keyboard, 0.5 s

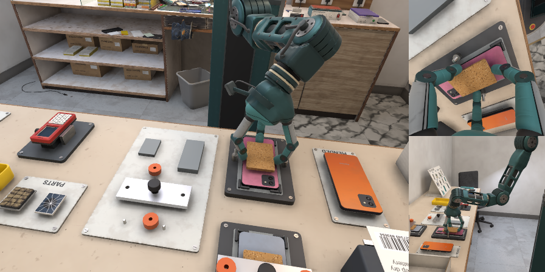R 136 370 449, 0 100 0, 93 0 38, 65, tips 0 -41 152, 34 20 152, -35 20 152. Base. Camera 1208, 2 60 80, 100 -3 0

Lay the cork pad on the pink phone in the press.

> f2 z5 thumb 0 -5 1 index 5 3 1 middle -6 4 1
